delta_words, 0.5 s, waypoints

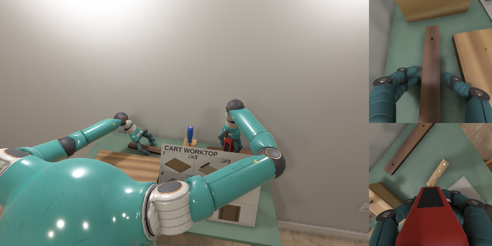R 233 715 767, 4 100 2, 66 -1 -75, 35, tips 0 -25 145, 12 27 146, -12 27 146. L -166 862 921, 59 81 -2, -27 17 -95, 52, tips 0 35 146, 12 -34 147, -12 -34 147. Base. Camera 886, 2 60 80, 100 -3 0

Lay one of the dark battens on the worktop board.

R right 0 tipaway 0 close 15t500533485i500471489m500470489 L down 1 close 20t500489500i500510500m500510500 B500500500
